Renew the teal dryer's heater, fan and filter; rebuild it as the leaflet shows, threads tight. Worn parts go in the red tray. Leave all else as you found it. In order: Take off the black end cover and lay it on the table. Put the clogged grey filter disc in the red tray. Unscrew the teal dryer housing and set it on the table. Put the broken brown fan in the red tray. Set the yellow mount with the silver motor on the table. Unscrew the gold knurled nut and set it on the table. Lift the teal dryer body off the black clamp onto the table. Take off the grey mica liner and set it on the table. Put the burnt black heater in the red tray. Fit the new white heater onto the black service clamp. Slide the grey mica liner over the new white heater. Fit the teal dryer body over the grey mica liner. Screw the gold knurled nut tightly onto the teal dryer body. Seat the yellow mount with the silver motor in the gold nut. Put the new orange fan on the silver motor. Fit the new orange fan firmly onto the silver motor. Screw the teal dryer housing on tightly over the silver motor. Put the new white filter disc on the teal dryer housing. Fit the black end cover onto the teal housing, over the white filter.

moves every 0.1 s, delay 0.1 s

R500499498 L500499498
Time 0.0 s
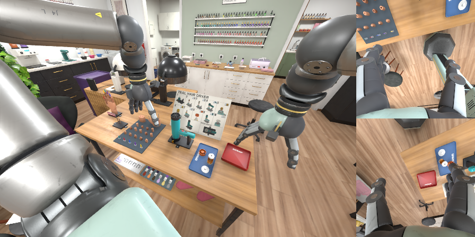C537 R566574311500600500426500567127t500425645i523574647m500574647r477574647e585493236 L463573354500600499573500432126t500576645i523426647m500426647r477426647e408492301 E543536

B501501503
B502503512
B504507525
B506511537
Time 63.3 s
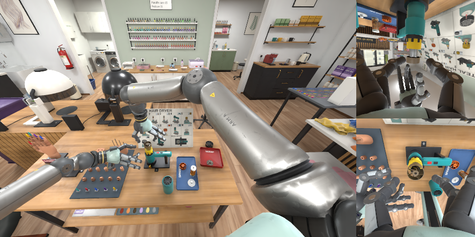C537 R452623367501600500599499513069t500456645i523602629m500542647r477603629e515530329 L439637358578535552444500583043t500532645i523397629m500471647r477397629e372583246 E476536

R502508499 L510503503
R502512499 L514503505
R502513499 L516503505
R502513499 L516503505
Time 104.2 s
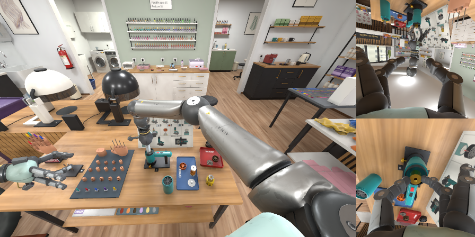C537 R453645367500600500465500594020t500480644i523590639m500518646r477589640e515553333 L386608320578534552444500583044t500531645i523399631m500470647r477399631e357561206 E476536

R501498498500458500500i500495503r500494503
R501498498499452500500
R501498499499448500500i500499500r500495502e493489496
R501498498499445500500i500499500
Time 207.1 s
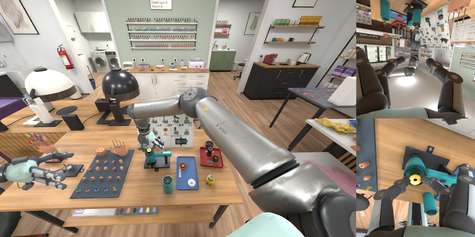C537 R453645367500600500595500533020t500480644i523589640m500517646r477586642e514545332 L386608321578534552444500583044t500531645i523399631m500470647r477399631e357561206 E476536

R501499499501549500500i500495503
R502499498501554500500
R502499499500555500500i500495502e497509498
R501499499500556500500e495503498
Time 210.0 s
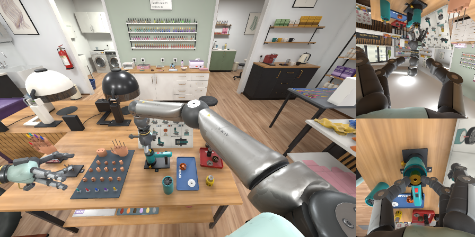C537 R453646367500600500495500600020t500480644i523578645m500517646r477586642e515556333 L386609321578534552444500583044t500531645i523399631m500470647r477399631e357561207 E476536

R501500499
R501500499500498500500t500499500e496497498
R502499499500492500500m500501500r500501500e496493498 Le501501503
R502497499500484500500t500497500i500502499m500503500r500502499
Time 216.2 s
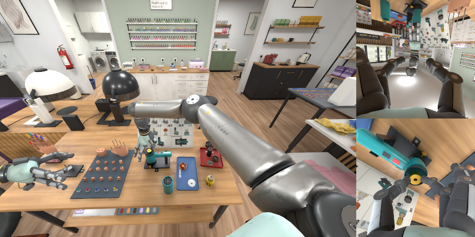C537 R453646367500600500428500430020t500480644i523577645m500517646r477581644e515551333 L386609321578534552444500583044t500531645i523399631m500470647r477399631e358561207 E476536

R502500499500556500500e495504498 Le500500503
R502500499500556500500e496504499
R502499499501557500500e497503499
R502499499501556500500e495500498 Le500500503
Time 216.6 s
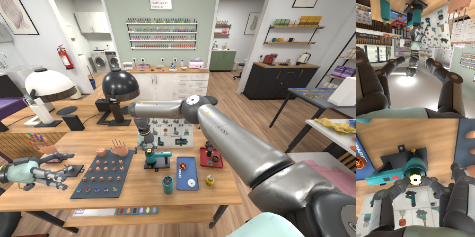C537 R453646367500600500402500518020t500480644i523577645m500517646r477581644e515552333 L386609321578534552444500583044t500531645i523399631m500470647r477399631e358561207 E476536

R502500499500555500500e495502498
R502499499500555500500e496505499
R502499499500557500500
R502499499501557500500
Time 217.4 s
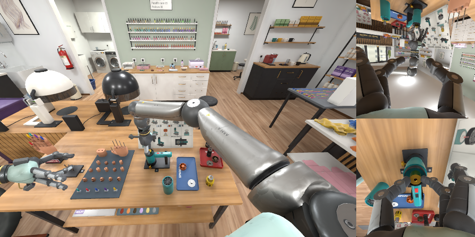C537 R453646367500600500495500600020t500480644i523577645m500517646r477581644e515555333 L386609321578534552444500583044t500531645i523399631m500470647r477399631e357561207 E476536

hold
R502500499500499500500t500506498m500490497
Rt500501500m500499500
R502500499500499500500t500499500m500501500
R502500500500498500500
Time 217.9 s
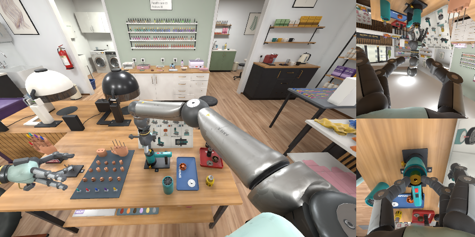C537 R453646367500600500494500600021t500480644i523577645m500518646r477581644e515555333 L386609321578534552444500583044t500531645i523399631m500470647r477399631e357561207 E476536

R501499500500491500500t500499500m500500499
R501498499500483501500t500499500m500501500
R502498499500476501500t500496500m500503500
R503499499500469500500m500503500
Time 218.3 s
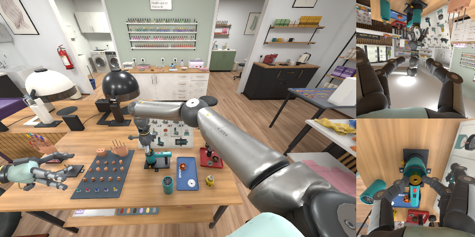C537 R452646367500600500481500598025t500478645i523577645m500520646r477581644e515555333 L386609321578534552444500583044t500531645i523399631m500470647r477399631e358561207 E476536

R502499499500463500500m500502500
R501499499500458500500i500511495m500502500r500509495
R501499499499451500500i500516491r500512492e492487496
R501499498499447500500i500516491m500502500r500516489
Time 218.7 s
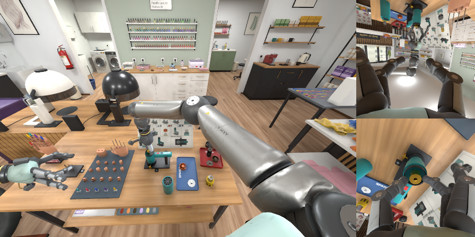C537 R453646367500600500440500580030t500475645i523577645m500522646r477582644e515552333 L386609321578534552444500583044t500531645i523399631m500470647r477399631e357561207 E476536

R501498499500445501500i500513491
R502499499499444501500i500510493r500509493
R503499499499443500500i500507494r500505496
R501499499500444500500i500505496r500504497e494499497
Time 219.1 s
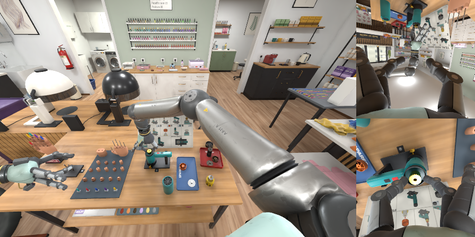C537 R453646367500600500400500502032t500475645i523597634m500524646r477598633e514546332 L386609321578534552444500583044t500531645i523399631m500470647r477399631e358561207 E476536

R501499499500444500500
R502499499499445500500t500499500r500501499e497502499
R502499499499445500500m500500501e497504499
R502500499499445501500e497504499
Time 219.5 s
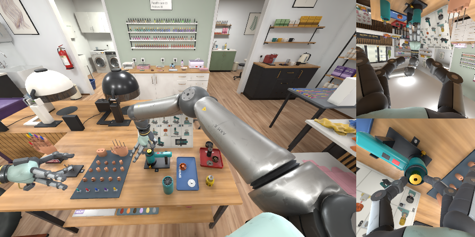C537 R452646367500600500432500427033t500474645i523602629m500524646r477602629e513544331 L386609321578534552444500583044t500531645i523399631m500470647r477399631e358561207 E476536

R502499499500443501500r500502498e496503498
R502499499500445500500e497502499
R502499499500445500500e497503499
R501499499500444500500e497502499
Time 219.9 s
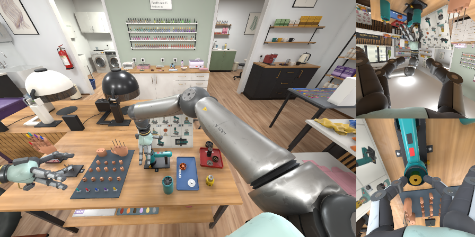C537 R453646367500600500508500400033t500474645i523602630m500524647r477600631e513544331 L386609321578534552444501583044t500531645i523399631m500470647r477399631e357561207 E476536

R502500499499444500500e495504498
R502499499499444500500e495502498
R502499499500444500500e496500498
R502499500500443501500e496502498
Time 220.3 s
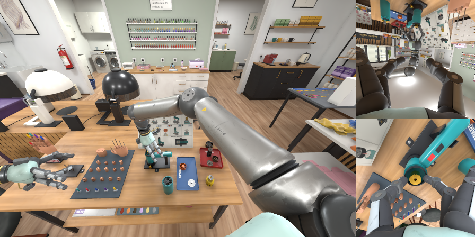C537 R453646367500600500573499431033t500474645i523602630m500524647r477600631e513544331 L386609321578534552444500583044t500531645i523399631m500470647r477399631e357561207 E476536

R502499500499444501500e497506499
R502499500499444500500e497504499
R502500499500444500500e497503499
R501499499500447501500
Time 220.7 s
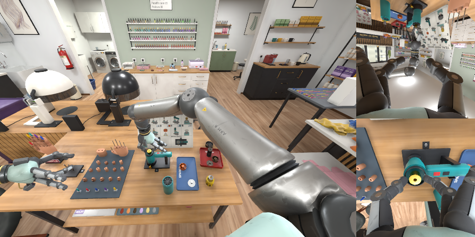C537 R453646367501600500598500518033t500474645i523602630m500524647r477600631e513545331 L386609321578534552444500583044t500531645i523399631m500470647r477399631e357561207 E476536

R501499499500467500500
R501499499500488500500
hold
hold
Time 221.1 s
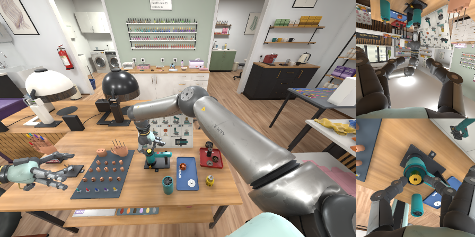C537 R453646367501600500576499564033t500474645i523602630m500524647r477600631e512543331 L386609321578534552444500583044t500531645i523399631m500470647r477399631e357561207 E476536

Rt500501501m500498500
Rt500504501m500494500
Rt500508500m500491500
Rt500511500m500494500
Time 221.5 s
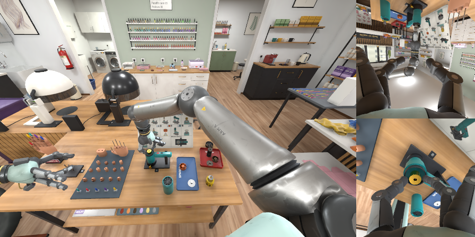C537 R453646367500600500577500564031t500474645i523602630m500522647r477600631e512543331 L386609321578534552444500583044t500531645i523399631m500470647r477399631e357561207 E476536

Rt500503500m500494500
Rt500505498m500492497r500502498
Rt500510496i500497503m500483493r500499501
Rt500515494i500493506m500478490r500495504
R502500499500502500500i500492506r500493505
R502500499500509500500t500517494i500493506m500479491r500493505
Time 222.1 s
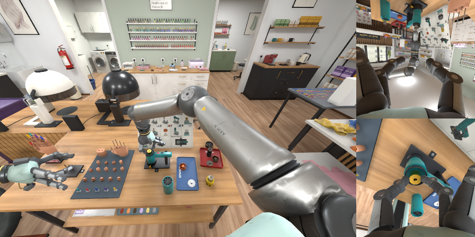C537 R453646367500600500577500564022t500478646i523600632m500517647r477598633e513543331 L386609321578534552444500583044t500531645i523399631m500470647r477399631e357561207 E476536

R502499499500516500500i500494505r500493505
R502499499501523500500i500493504r500493504
R501499500501529499500i500495503r500493504
R501499502501536499500t500516494r500494504
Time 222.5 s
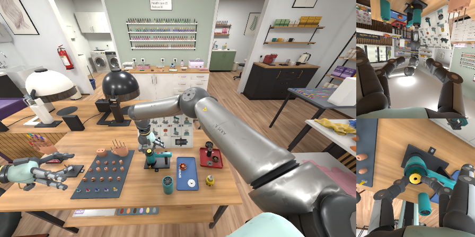C537 R453646367500600499589500546022t500478646i523591639m500517647r477589639e514545332 L386609321578534552444500583044t500531645i523399631m500470647r477399631e357561207 E476536

R501499504502541500500m500478491r500493504
R502499503502546500500r500495503
R502499503501552499500r500498501
R503499505501554499500r500499500
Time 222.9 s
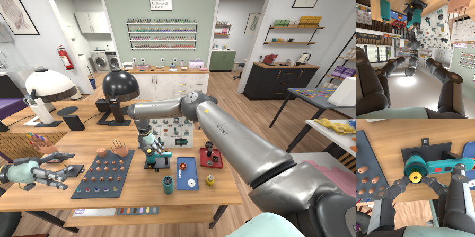C537 R452646366500600499599500490021t500478645i523584643m500517647r477582644e515549333 L386609321578534552444500583044t500531645i523399631m500470647r477399631e358561208 E476536

R504499502501554499500e498508500
R506499504502554499500r500499500e497502499
R506499503501554499500r500498501e495500498 Le499501503
R507499503501554498500r500497501e494501499
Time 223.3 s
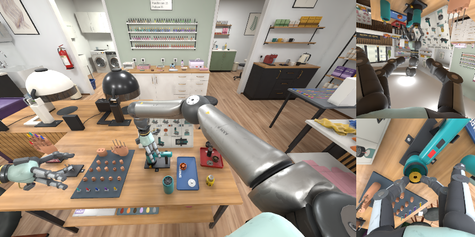C537 R452647366499600499564500423021t500478645i523584643m500516647r477580644e516553333 L387610321578534552444501583044t500531645i523399631m500470647r477399631e358561207 E476536

R506499501501554499500m500479490e496503499
R508499501500554498500e496501498 Le501499503
R506500500500554499500e494500497
R506499499500554499500m500479491e496503498
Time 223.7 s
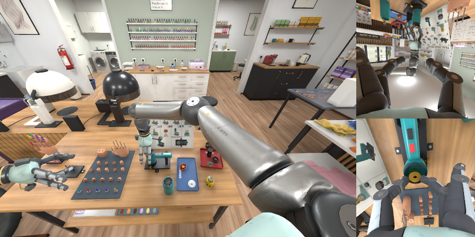C537 R452647367499600500490500401021t500477645i523584643m500516647r477577645e515553333 L387610321578534552444500583044t500531645i523399631m500470647r477399631e358561207 E476536

R505499498500554499500e495502498
R504499498500554500500e495502498
R503500498500553500500e495504498 Le500503504
R503500499500553500500e496502498
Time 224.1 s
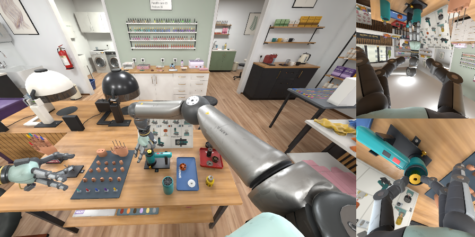C537 R452648367500600500422500437022t500478645i523584643m500517647r477577645e515553333 L387611320578534552444501583044t500531645i523399631m500470647r477399631e358561207 E476536

R502499499500553499500e494502498
R502500499500554499500e495502497 Le501500503
R502500499501553500500e497504498
R502500499501553500500e496503499
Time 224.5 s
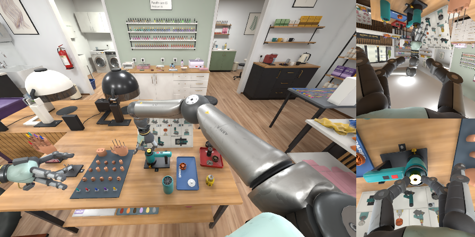C537 R452646367500600500400500501020t500480645i523584643m500517647r477577645e515551333 L386609321578534552444500583044t500531645i523399631m500470647r477399631e358561207 E476536

R502500499500549500500e495504499
R502500499500531500500t500513495m500478490
R502500498500512500500
hold
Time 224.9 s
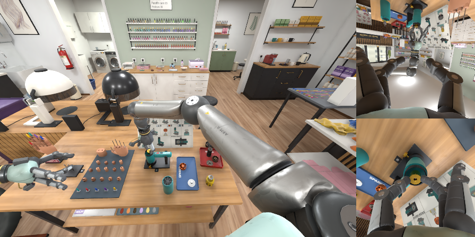C537 R452646368500600500428500569020t500480645i523584643m500517647r477577645e515552333 L386609321578534552444501583044t500531645i523399631m500470647r477399631e357561207 E476536

hold
R502500499t500510497i500504497m500483493
R502500499500499500500t500503499i500501499m500494498
Rt500499500i500501500m500500501
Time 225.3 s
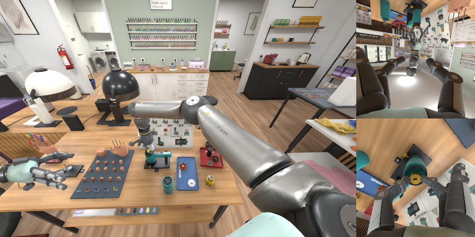C537 R453646367500600500429500570020t500480645i523583644m500518647r477577645e515552333 L386609321578534552444500583044t500531645i523399631m500470647r477399631e357561207 E476536

Rm500501500
Rt500499500
R501500499t500498500m500500499
Rt500496500i500504498m500503499r500505498
R501498499t500491500i500508495m500507499r500511494
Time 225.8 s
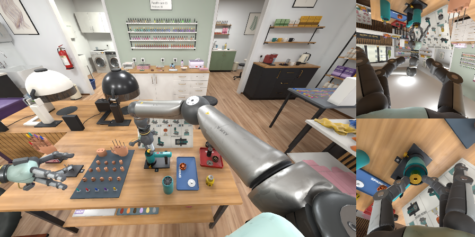C537 R453646368500600500429500570024t500479644i523584643m500520647r477577645e515552333 L386609321578534552444500583044t500531645i523399631m500470647r477399631e357561207 E476536

R501492499t500486500i500509494m500510499r500516491e496491498
R503485499t500485500i500512491m500511500r500516490e500485500
R511483496t500488500i500509493m500511500r500514490e511485504
R522487492500498500500t500490500i500505496m500511500r500509493
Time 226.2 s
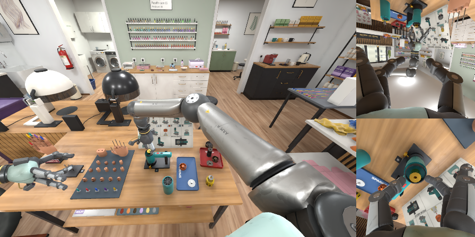C537 R453644367500600500428500570044t500468645i523593637m500529646r477592637e515549333 L386609321578534552444500583044t500531645i523399631m500470647r477399631e358561207 E476536

R534491488500497500500t500494500i500504497r500506495
R543495485500496500500t500497500i500504497
R549498483499496500500i500504496
R550499483499495500500i500504496r500501499e548489506
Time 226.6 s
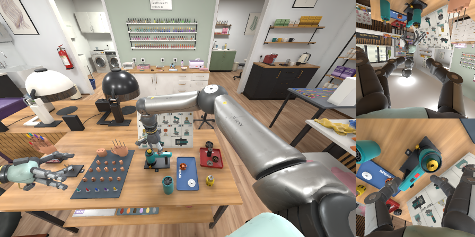C537 R466640363500600501426500567062t500459645i523599633m500539646r477601630e532544338 L386609321578534552444500583044t500531645i523399631m500470647r477399631e358561207 E476536

R550500482500495500500e546485502
R549501481500495500500i500504496e545490500
R550502481499496500500e546496498
R550503482499496500500e546498495
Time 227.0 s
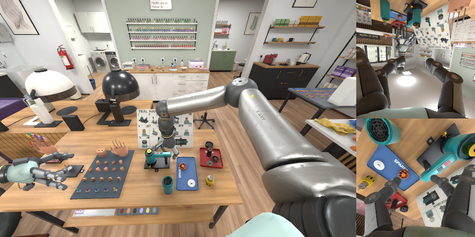C537 R484640356500600501421499562063t500459645i523598633m500539646r477602629e554539340 L386609321578534552444500583044t500531645i523399631m500470647r477399631e357561207 E476536

R551504483499495500500
R551504482499495500500
R550505482500495500500i500504496
R549506482500496500500
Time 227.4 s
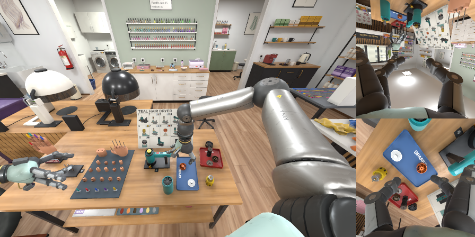C537 R506641349499600500417499556063t500459645i523598633m500539646r477602629e575539336 L386609321578534552444500583044t500531645i523399631m500470647r477399631e357561207 E476536

R549507482499496499500i500506494
R549509483499495499500
R547511484500495500500
R542513484500496500500i500504496
